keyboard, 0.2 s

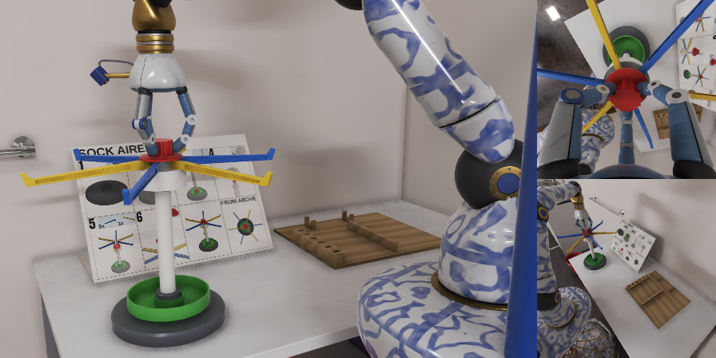R -179 143 887, 1 100 0, 37 -1 93, 33, tips 0 -25 145, 22 12 146, -20 12 145. Base. Camera 1217, 0 22 98, 100 1 0

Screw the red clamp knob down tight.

> e25 j1 x15
